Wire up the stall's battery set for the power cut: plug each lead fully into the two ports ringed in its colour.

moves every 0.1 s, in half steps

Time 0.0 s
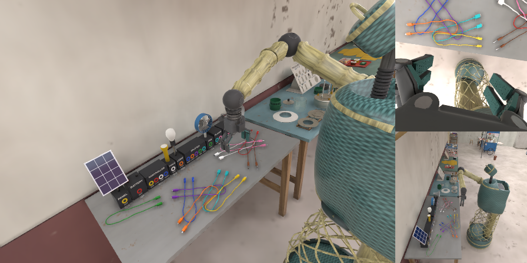C531 R522654466500600500585500553112e606570547

hold
B500500502
B500500507
B499500515
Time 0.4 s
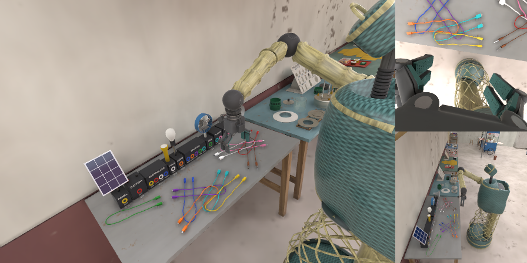C531 R521654465500600500584500554112e605570547

B498500522
R499500496 B498500529
B498500536
B497500542
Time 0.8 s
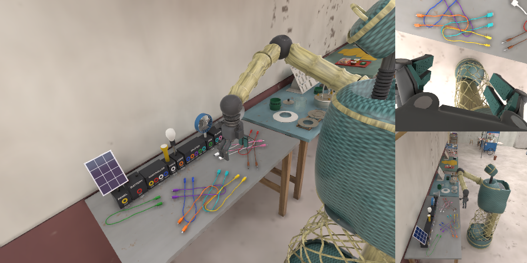C531 R517654451500600500578500562112e594570542

B497500549
B497500555
B496500560
B495500564
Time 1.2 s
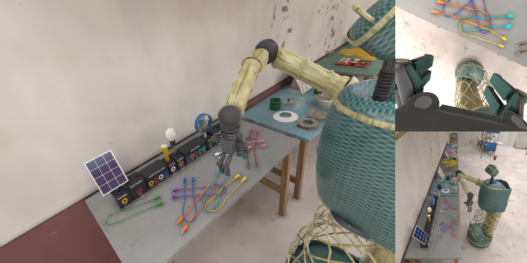C531 R513654427500600500566500575112e574570531

B495500569
R500500497 B496500572
R500500497 B495500577
B495500578
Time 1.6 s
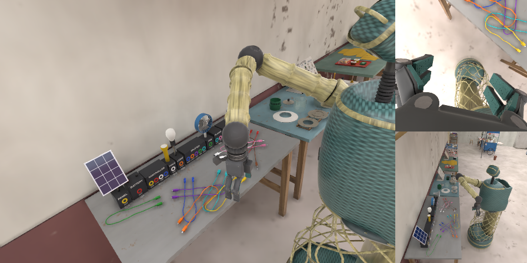C531 R514654396501600500548500588112e551570511

B495500581
B494500582
B494500583
B495500583
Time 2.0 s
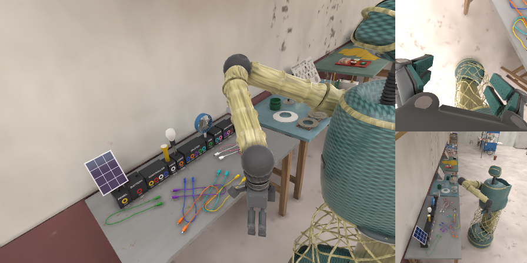C531 R524654362500600500524500597112e530570483

B495500582
B494500581
B495500579
B495500577
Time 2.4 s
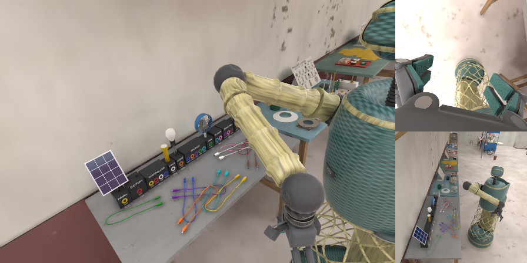C531 R542654333500600500499500600112e518570451

B495500572
B495500569
B496500564
B496500559
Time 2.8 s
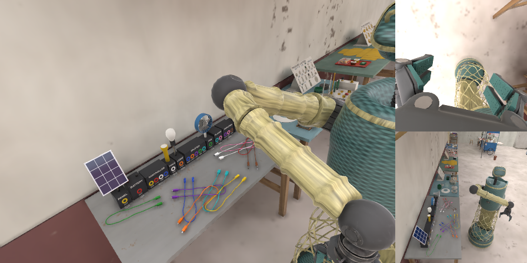C531 R561654312500600500479500598112e514570422

R499500501 B496500555
B496500549
B497500542
B498500536
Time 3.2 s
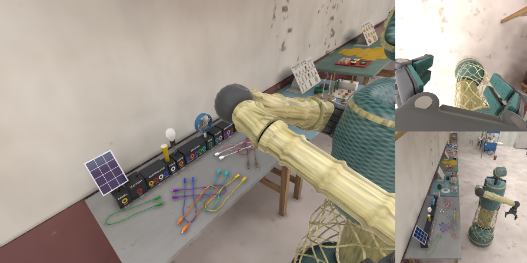C531 R577654300500600500465500594112e514570401

R499500501 B498500529
B498500522
B499500514
R499498501 B500500507
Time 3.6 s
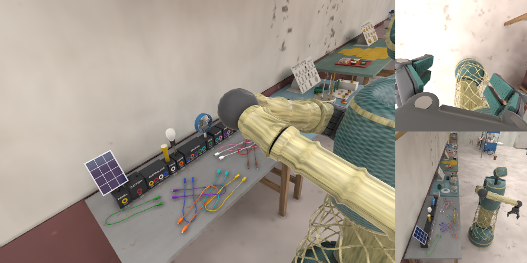C531 R584654296500600500460500591112e516570392

B502500502
R499500501 B509500500
B518500499
B526500498
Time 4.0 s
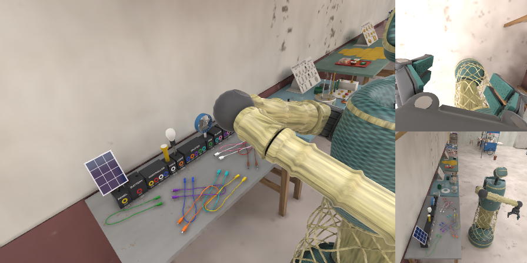C531 R580653294500600500459500591112e512570389

B535500498
B543500498
B549500498
B554500498
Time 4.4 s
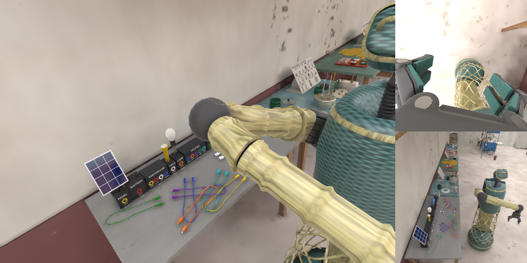C531 R562654286500600500459500591112e495570382

B559500499
B563500500
B564500500
B564500500
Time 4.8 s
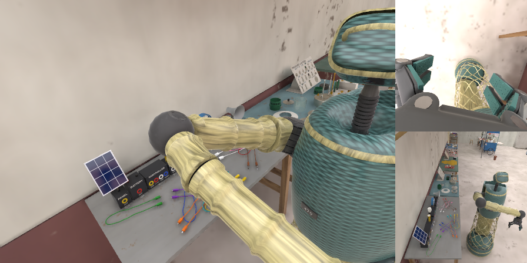C531 R536654275500600500459500591112e471570371

B565500500
B562500500
B558500500
B554500501
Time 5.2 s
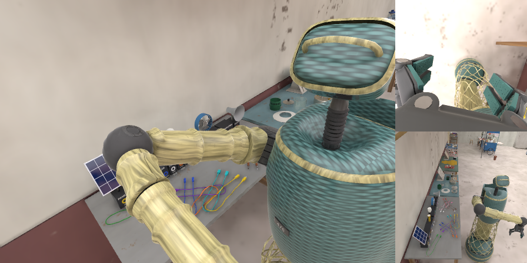C531 R512654264500600500459500591112e446570360

B548500501
B541500500
B534500500
B525500500
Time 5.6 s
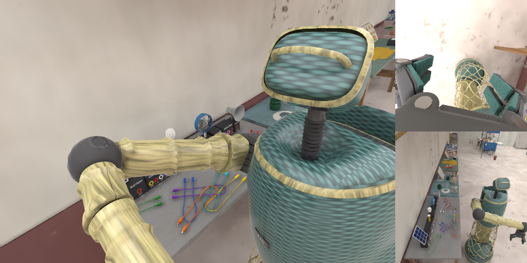C531 R496654257501600500459500591112e429570352

B516500500
B508500500
B501500498
B499500492
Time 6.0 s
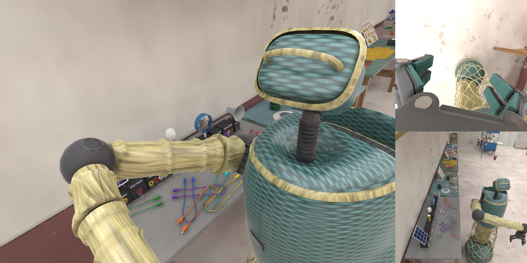C531 R493654256500600500460500592112e425570351

B499500484
B499500475
B498500468
R499498501 B498500460
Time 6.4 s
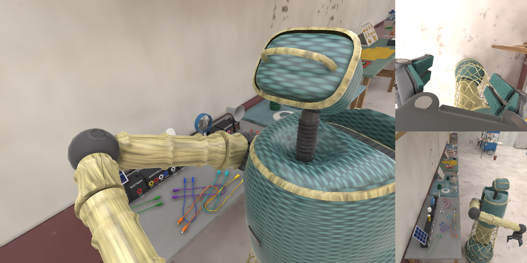C531 R484654263500600500468500595112e424570361

B497500453
R499500501 B497500447
B497500441
B497500435
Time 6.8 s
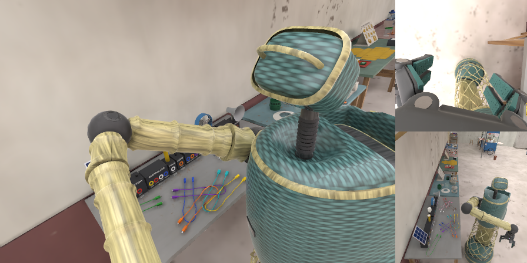C531 R468654278500600500485500599112e426570385

B497500431
B497500426
R501500501 B497500423
B497500420
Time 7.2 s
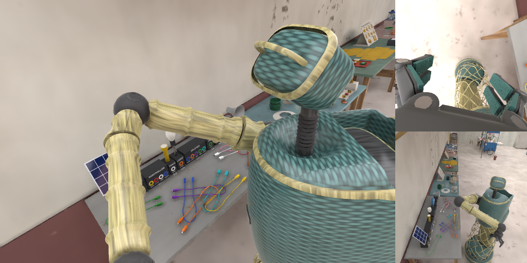C531 R452654303500600500508500600112e435570415

B496500419
B496500419
B496500418
R500498500 B497500419
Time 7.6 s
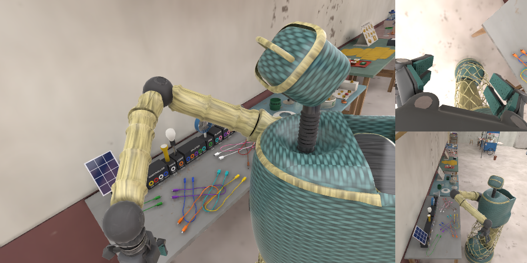C531 R441654334500600500532500595112e452570447

B497500420
B496500423
B496500425
B497500429
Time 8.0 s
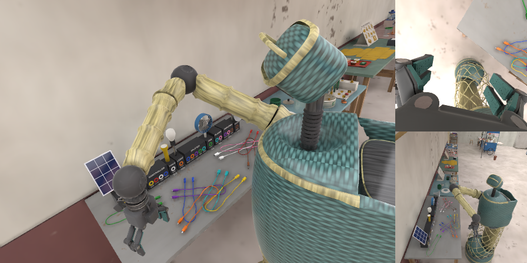C531 R438653364500600500553500585112e475570471

B497500433
B497500438
R500500497 B498500445
B498500450
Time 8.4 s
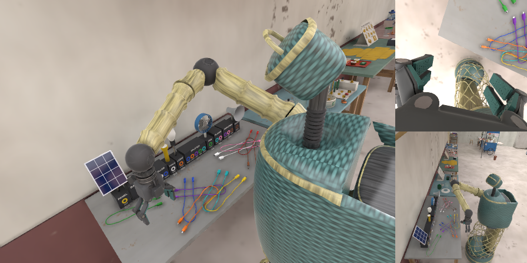C531 R440654385500600500567500575112e498570487

B498500457
B498500464
R500500497 B499500471
B499500480
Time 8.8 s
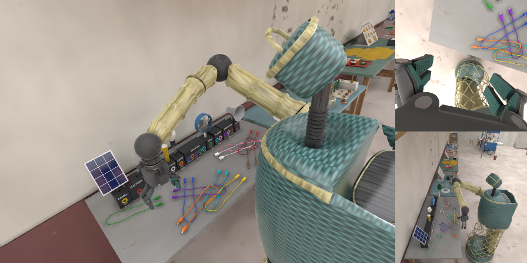C531 R443654400500600500575500566112e513570494

B499500488
B500500495
R500500497
hold
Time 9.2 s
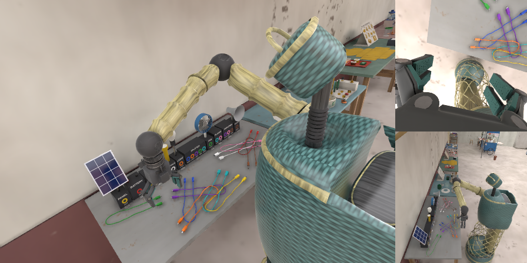C531 R444654402500600500576500565112e516570495

hold
hold
hold
R500506500e500506500
